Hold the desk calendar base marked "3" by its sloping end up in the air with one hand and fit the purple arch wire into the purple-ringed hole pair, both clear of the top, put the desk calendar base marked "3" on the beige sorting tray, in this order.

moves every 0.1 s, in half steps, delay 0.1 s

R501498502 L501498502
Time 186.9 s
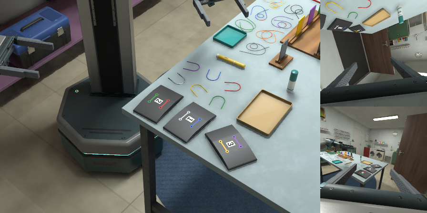C546 R409728526598507484484501401128e327741618 L557724574527507404596492526128e486750698

R503498503 L499502503501502497500
R507500501503500501495 L495508502504506494492
R515500500507500501500 L491520504510512489500
R522500501512500501494 L485532505519518483486
R533500500516502502500 L480542505522524477500
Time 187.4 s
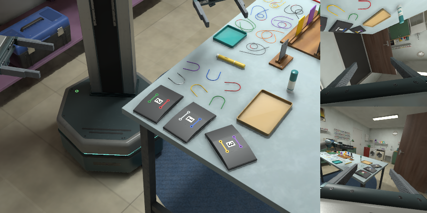C546 R410728526598508484484504401117e328741617 L556726574523509403597487522128e491748702

R541500499520502504493 L476546506525526473480
R547502496522502505500 L477548508527528472500
R551502497524500505494 L477548508527528472494
R551504497526502504500 L477550508527528472500
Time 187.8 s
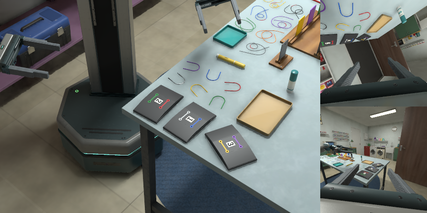C546 R417729525598512485483515403104e329741614 L552734574511522403595470504102e503742710

R553504496526502504493 L475550509527528472494
R551504497527502506500 L475550509527528472500
R552504499527502506494 L477548508527528472494
R552504499527502506500 L478550510527528472500
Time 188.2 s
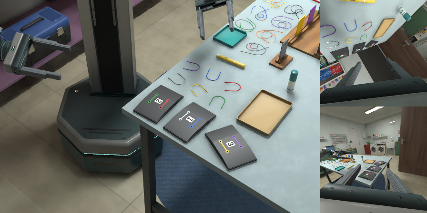C546 R426730524598516486482530406091e332740610 L548743575499536407588456482090e514738713

R552502499526502504494 L478548510527528472494
R552502499526502504500 L479550512527528472500
R551502497526502504493 L479548512527528472494
R551502497526502504500 L479548512527528472500
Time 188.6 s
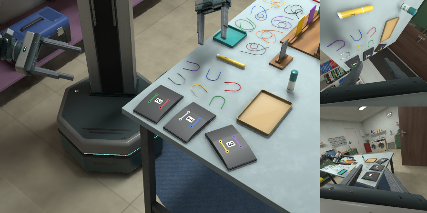C546 R435730524597521488480544412078e336738605 L544752577492551415575447461078e525734713

R551504497526502504494e533494470 L479548512527528472493
R552502499527500506500e535494471 L481548511527528472500
R550504499525500506493 L482548513527528472496
R550502499525500506500 L482546513527528472500
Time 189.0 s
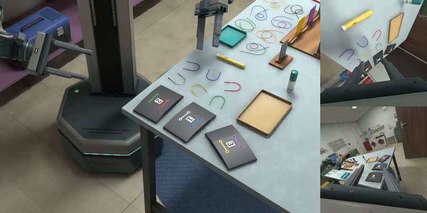C546 R444731523596525491478557421065e342737600 L541760578488566426558443441067e535731710

R549502498524502505494 L482544515527528472500
R550502499526502504500 L482540515527528472500
R550502499526502504494 L482534515527528472500
R550502499527502506500 L482530515526528471500
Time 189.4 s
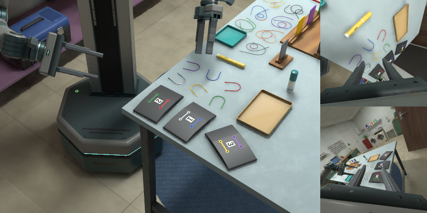C546 R453732522596529495476567430053e347735595 L538768580489578439537446424067e545730704

R552502499527502506493 L484526514526528471500
R549500498526502504500 L484524514527528472500
R550504499526502504494 L484522514527528472500
R550502499526502504500 L484522514527528472500
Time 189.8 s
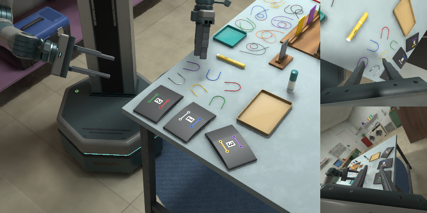C546 R462733522595532499473577442040e354733590 L535773582494588454515455412067e554729695

R550502499527502506493 L484522514527528472500
R550502499527502506500 L486520513527528472500
R550500499524502505494 L486520513527528472500
R550502499524502505500 L486520513527528472500
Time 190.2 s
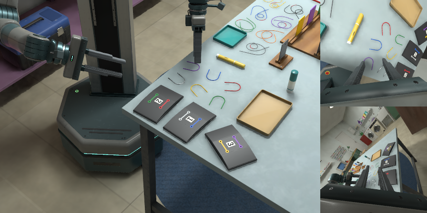C546 R471734521594535503470584455027e361730585 L533777584503595468493469405067e561729682

R548500500524502505497 L486520513527528472500
R544498500523502503500 L486518513527526472500
R536500501520502504500 L486518513527526472500
R527500501514500502500 L489514509522522477500
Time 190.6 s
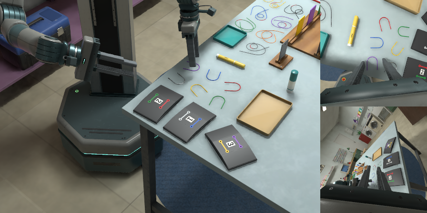C546 R480734521593536508468589468024e368727582 L531781586515597482473487405067e564731668

R518498501510500502500 L493510508517518484500
R510498502 L494504507511510491500e502502466
R505496502503500501497
R499498503500500500497
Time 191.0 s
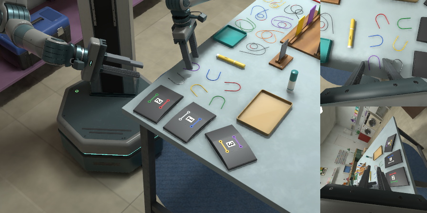C546 R484734520593536510467591474024e371726581 L530783587524597490463499407067e564732661

hold
hold
hold
hold
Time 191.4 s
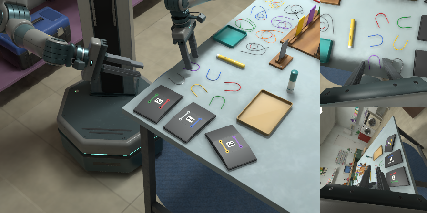C546 R483734520593537510467591474021e371726581 L529783587524597491463500407067e564732660

hold
hold
R497496503 L497498503
hold
hold
R497496503
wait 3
L499500503
L499504503
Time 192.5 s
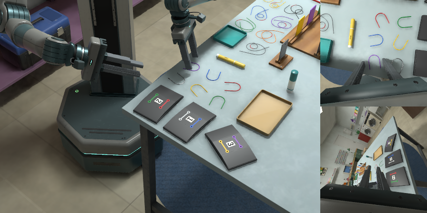C546 R483734521593537510467591474021e370726581 L529783587524597491463500407067e564732661

L498508501
L496510502
L496510502
L496510502
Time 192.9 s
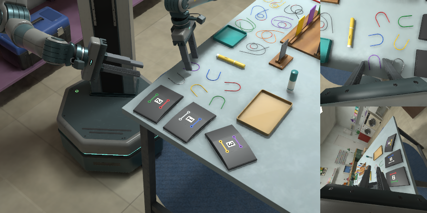C546 R483734521593537510467591474021e370726581 L529785587524597491463500407067e563733661

L498510501
L498508501
L499508503
L499506503
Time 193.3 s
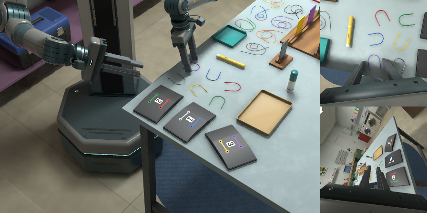C546 R483734521593537510467591474021e370726581 L529787587524597491463500407067e563733662

L499508503
L499498503
L498498501
hold
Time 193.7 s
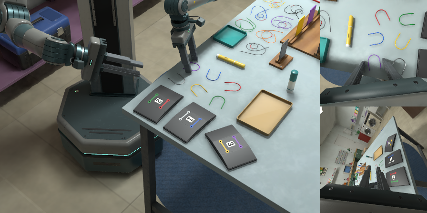C546 R483734521593537510467591474021e370726581 L529787588524597491463500407067e563733662

hold
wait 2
L497498499
L496498500499500498460
L496498500499500498460
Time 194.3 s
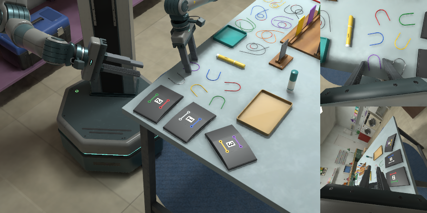C546 R483734521593537510467591474021e370726581 L529787587524597490463500407062e562733662

L496498502500500500460
L496498502500500500490
L498498501500500500490
L499498503500500500490
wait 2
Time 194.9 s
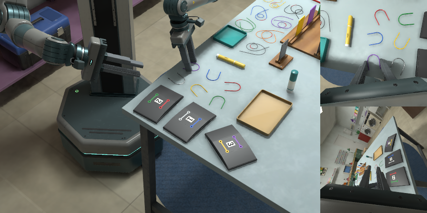C546 R483734521593537510467591474021e370726581 L529787587524597491463500407046e562733661

hold
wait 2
L498488496
R499498503 L498476490
L495456480499502498500
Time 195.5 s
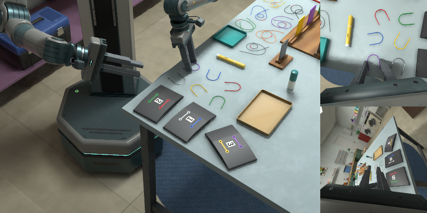C546 R483734521593537510467591474021e370726581 L529787587524597491463500407046e562734660

R501498502 L494444472497506499500e518488448
R501500502 L491442465496516500500e537468437
R502500504 L488450459493526499500e543460444
R503500503 L486460458493536499500
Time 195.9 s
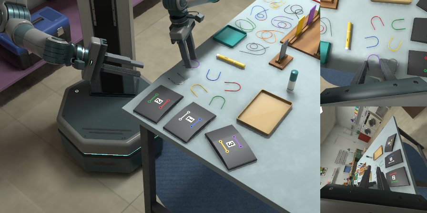C546 R484734520593536510467591474021e371726581 L528778582524596488458499409046e567730651

R504498505 L485468456491542500500
R503498503 L482470455488544499500
R503500503 L482472455488544499500
R505500502 L481472454487544499500
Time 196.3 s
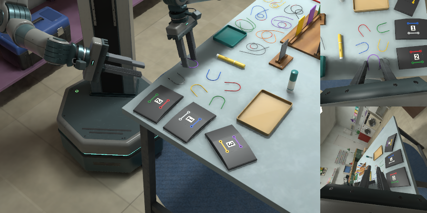C546 R485734521593536510467591474021e371726581 L525773574521595477438495422046e571725647

R506502504 L482472455488546499500
R506500504 L480472456488546499500
R509502505 L480470456488546499500
R508500503 L480470456488544499500
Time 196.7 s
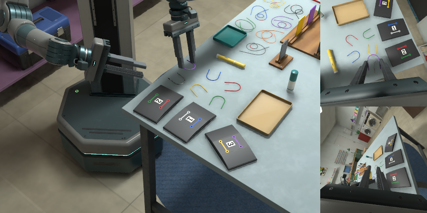C546 R486735521593537510467591474021e372726581 L522768566514593466419491442046e576719643

R508502503 L480472456488546499500e524468489
R508502503 L480472456488546499500e522470490
R509502505 L478472457487546499500
R511502504 L478470457487544499500
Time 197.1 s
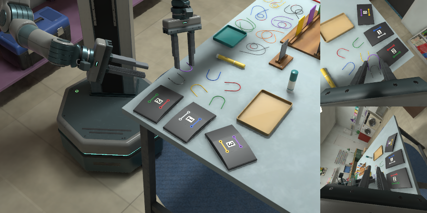C546 R488736521593536510467591474021e374726581 L519764558504590458406489467046e580713641

R508502503 L479470459487544499500
R508502503 L479470459488544499500
R508502503 L479472459488546499500
R509502505 L479470459488546499500
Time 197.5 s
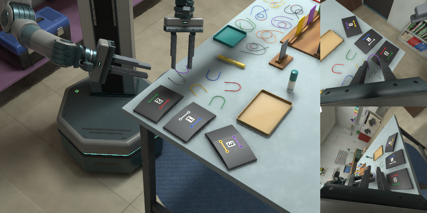C546 R490736521593536510467591474021e375726581 L516759550493587451401488494046e584706639

R509502505 L477470460488546499500
R508500503 L478470462488544499500
R506500504 L478472462488544499500
R506500504 L478472462488544499500
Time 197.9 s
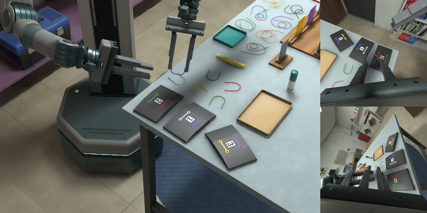C546 R491737521593537510467591474021e376726581 L512754543480584450403490521046e587699635

R506500504 L478472462488546499500
R506500504 L477470464488546499500
R503500503 L479470463488546499500
R502500504 L479470463488544499500
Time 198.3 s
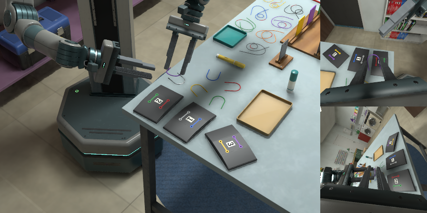C546 R493738522593537510467591474021e377726581 L509750536467581451412493547046e589694630

R501500502 L479470463488544499500
R501500502 L478472466489544500500
R501498502 L481472467489542500500
L484478474491534500500
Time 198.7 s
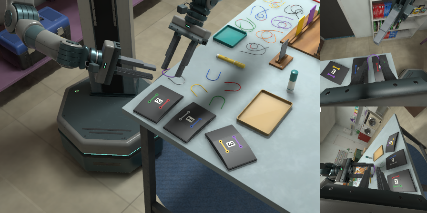C546 R493738522593537510467591474021e378726581 L506746529456578457428497569046e588693625

L487482482491524500500
R499498503
hold
hold
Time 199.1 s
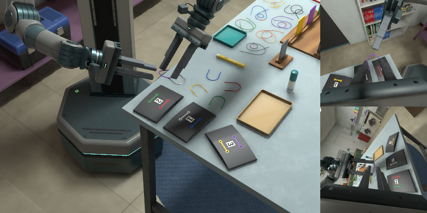C546 R494738522593537510467591474021e378726581 L504743526450577460438500578046e587693623

hold
R503500503
R511502504
R520506504
R525508506
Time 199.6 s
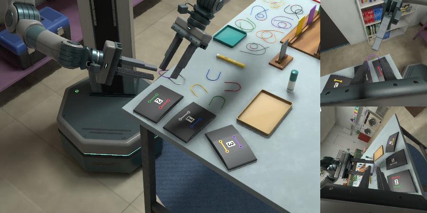C546 R495739522593536510467591474021e379726581 L504743526450577460438500578046e587693623

R528510505
R528510505
R522508505
R518504505
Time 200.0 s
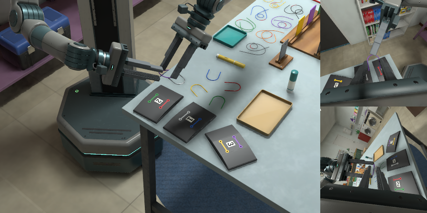C546 R500741522593536510467591474021e384725581 L504743526450577460438500578046e587693623

hold
R503500503
hold
R496498502500500500479
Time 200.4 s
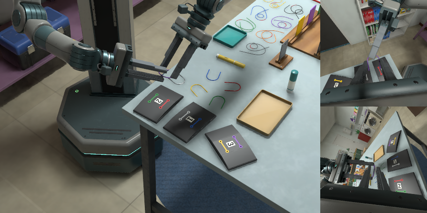C546 R502741522593536510467591474021e385725581 L504743526450577460438500578046e587693623

hold
hold
hold
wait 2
R499498503 L499496503500500500511
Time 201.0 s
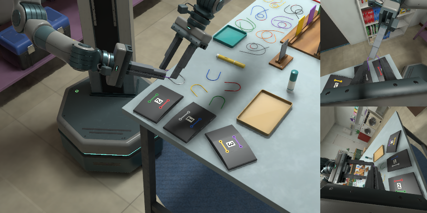C546 R502741522593537510467591474002e385725581 L504743526450576460438500578046e587693623

hold
hold
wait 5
L500494504
L505488506
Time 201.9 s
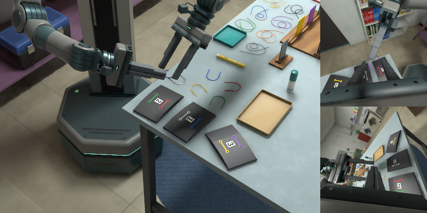C546 R502742522593537510467591474002e385725581 L504743526450576460438500578057e587693623

L512478512
R497496503497500499500 L520464520
R496494506492496501500 L526456523
R495492509484492503500 L529452524
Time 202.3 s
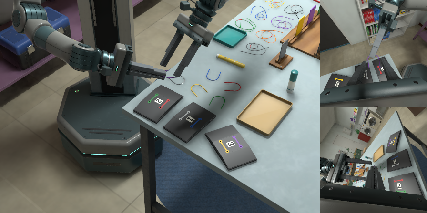C546 R502741522593536510467591473002e384725581 L507739528450576460438500578057e590687625

R495488513476486506500 L532464518504494498506
R496486515468482508500 L537480503505486498500
R497484517463478510500 L539502485508476499511
R496486520461476511500 L543524470510468498500
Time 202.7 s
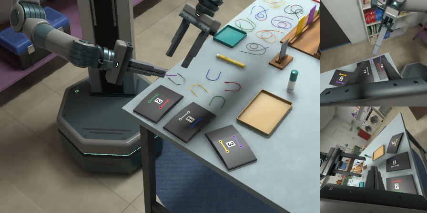C546 R501740524590541511467584457002e383723579 L513734530452578459434499575073e593680628

R496484520460476509500 L545536460512460497509
R495484518460476509500 L547542454514458496500
R495484518460476509500e500480485 L545542453514456496510
R494484516461476511500 L547542454513456494500
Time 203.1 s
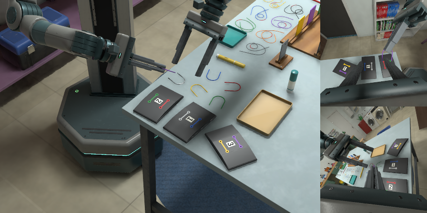C546 R501738527586550513470569435002e382719575 L521740523463581455419495558092e590686625

R495484518461476511500 L546542457513456494509
R495484518461476511500 L548544456513456494500
R495484518460476509500 L548542456514456496510
R494484516460476509500 L548542456514456496500
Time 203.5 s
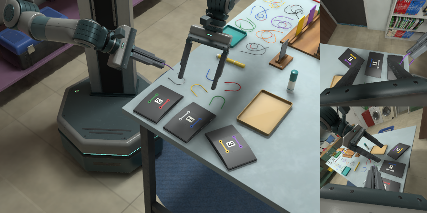C546 R500735530580558512477550416002e381716573 L529748515477586454406493535111e586694619

R494484516460476509500 L546542457513458494510
R494482516461476511500 L545542460515458493500
R494484516461476511500 L545544460513458494506
R493484514461476511500 L543548463514456496500
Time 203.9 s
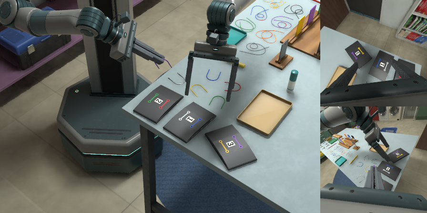C546 R500733532575565508487527405002e379711569 L538756507490590458401494510127e579701612

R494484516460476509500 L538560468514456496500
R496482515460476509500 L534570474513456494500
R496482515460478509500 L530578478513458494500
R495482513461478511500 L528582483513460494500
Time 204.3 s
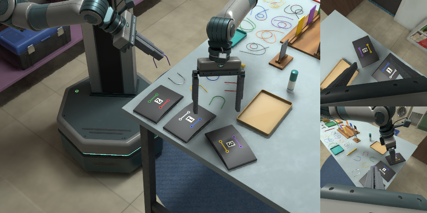C546 R499731534571571502500503400002e377707567 L545767501502594465402496483127e571708604

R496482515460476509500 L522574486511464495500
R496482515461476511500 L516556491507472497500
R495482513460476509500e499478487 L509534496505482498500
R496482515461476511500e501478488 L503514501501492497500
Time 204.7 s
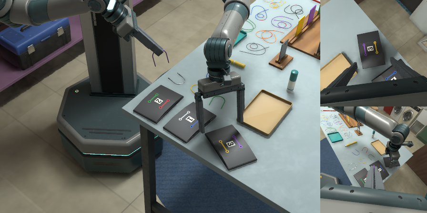C546 R499728536566575494514480403002e376703564 L548779498510596472407500464127e564713599

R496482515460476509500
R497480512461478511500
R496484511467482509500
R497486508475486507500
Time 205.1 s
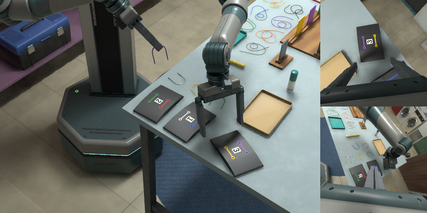C546 R498725538563576485529459413002e376699562 L549781498512596473408501462127e564713599

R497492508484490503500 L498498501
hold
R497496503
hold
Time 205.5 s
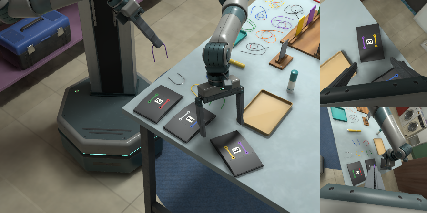C546 R498724539562576482535452419002e375698562 L549781498512596473408501462127e564713599

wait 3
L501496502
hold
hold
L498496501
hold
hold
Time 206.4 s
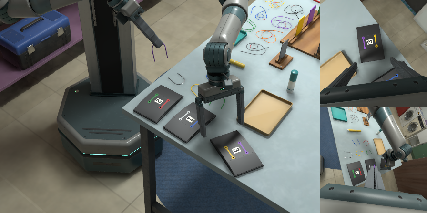C546 R498724538563576482534452419002e375697562 L549781498512596473408501462127e564713599

L503498492
L510500482
L517508470500498500500
L520514467
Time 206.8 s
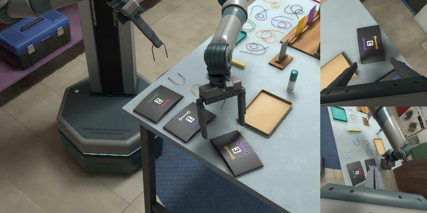C546 R498724539563576482534452419002e375698562 L551781495512596473408500461127e562713597

L515516476500498500500
L509514485
hold
hold
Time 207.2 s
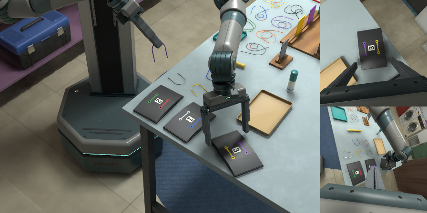C546 R498724538563576482534452419002e375698562 L553784491512596473408500461127e560713594

hold
L499498503
L499502503
L499504503
L497506503
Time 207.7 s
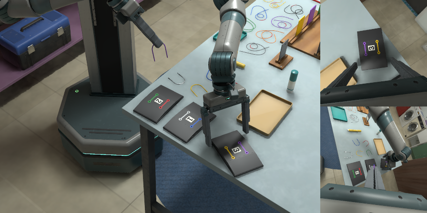C546 R498724538563576482534452419002e375698562 L553785492512596473408500461127e559713594

L497506503
L497506503
L499506503
L499506503
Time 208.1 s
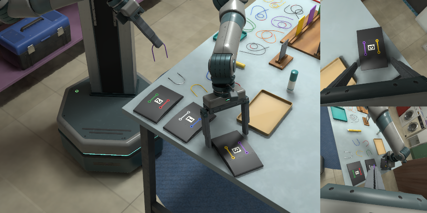C546 R498724538563576482534452419002e375698562 L553786492512596473408500461127e559714594

L498506501
L498506501
L499496503
hold
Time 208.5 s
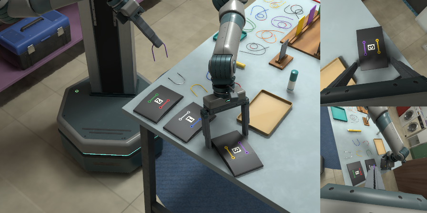C546 R498724539563576481534452419002e375697562 L553787492512596473408500461127e559714594

L499496503
hold
hold
hold
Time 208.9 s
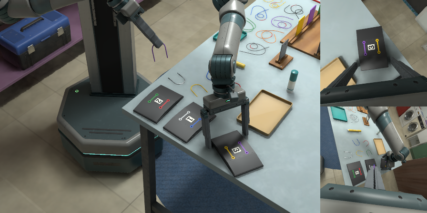C546 R498724538563576482534452419002e375698562 L553787492512596473408500461127e559714594

L496498502
L498498501500500500460
L498498501500500500460
L499498503500500500460
L499498503500500500490
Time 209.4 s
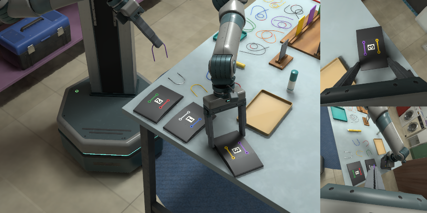C546 R498724538563576482534452419002e375697562 L553787492512596473408500461104e559714594

L499498503500500500490
L499498503500500500490
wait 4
L499486503
L497472503
L496448502499500498500
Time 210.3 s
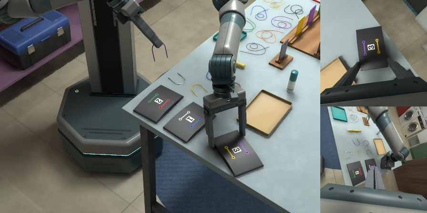C546 R498724538563576482534452419002e375698562 L553786492511596474408500461104e559714594

L495432502498504496500
L493430508498512495500
L489442514497522493500
L486460517495532489500
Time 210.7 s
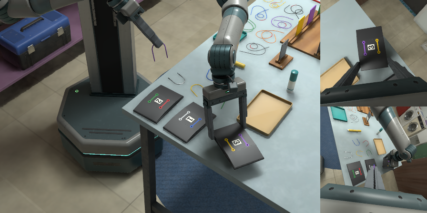C546 R498724538563576482534452419002e375698562 L552775493512595472406502466104e563710595

L483474521494538487500
L479480522493540485500
L479480522493542485500
L478482523493542485500
